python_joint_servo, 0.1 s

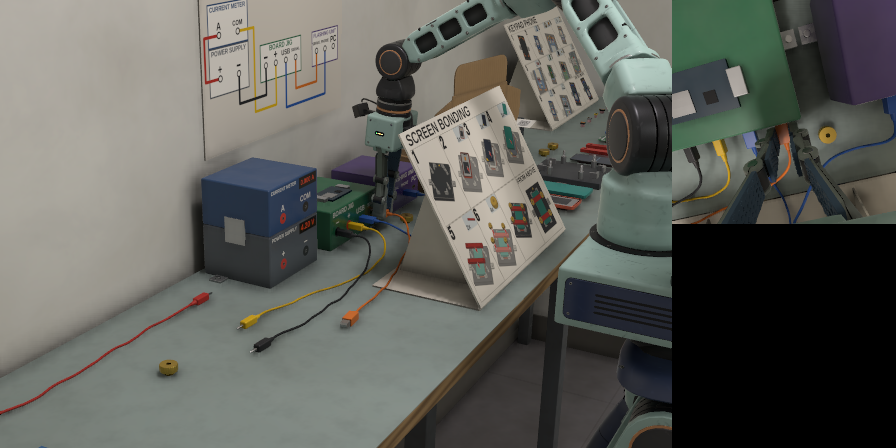R joints 54 58 44 81 -44 53 0, 571 -269 49, 9 0 -100, 0 -100 0, 15. Torso joints 394. Base. Camera -245 1341 659, 47 -82 -34, -87 -50 0
arm.servo_j([0.945, 1.010, 0.769, 1.422, -0.759, 0.930, -0.008])
arm.gripper.move(0.015)
torso.move(0.394)
base.move(0.000, 0.000, 0.000)

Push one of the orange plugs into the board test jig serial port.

arm.servo_j([0.931, 1.021, 0.768, 1.395, -0.761, 0.921, -0.009])
arm.gripper.move(0.000)
